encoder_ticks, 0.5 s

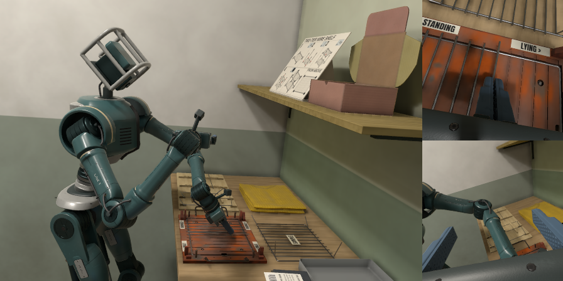R joints 39 28 3 108 -65 89 -34, 417 -148 442, -1 100 -9, 100 1 0, 110. L joints 68 1 -101 69 -149 76 101, 561 -21 46, 62 16 -77, 26 -96 0, 2. Torso joints 450. Base. Camera 600 -1332 691, -11 97 -21, 99 13 9
2488,2367,2081,3272,1311,3063,1661,110,2820,2054,895,2837,355,2908,3198,2,450,0,0,2048

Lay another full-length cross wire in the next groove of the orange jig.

2491,2367,2080,3271,1311,3063,1662,110,2824,2034,846,2799,375,2874,3220,12,449,0,0,2048
